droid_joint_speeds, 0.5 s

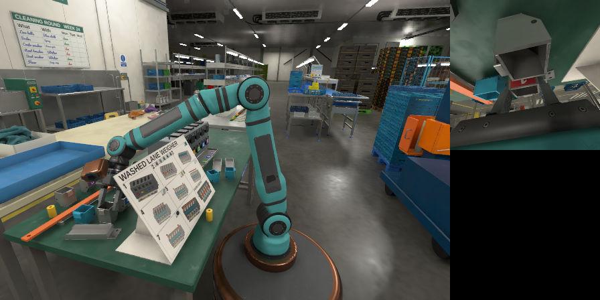R joints -81 9 109 41 59 -97, 44 689 54, -53 23 -82, -39 -92 0, 49. Base. Camera -708 437 531, 91 -23 -34, -24 -97 2

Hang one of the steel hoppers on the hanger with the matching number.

[0.01, -0.09, -0.07, -0.05, 0.07, 0.19, 0.65, 0.000, 0.000, 0.000]
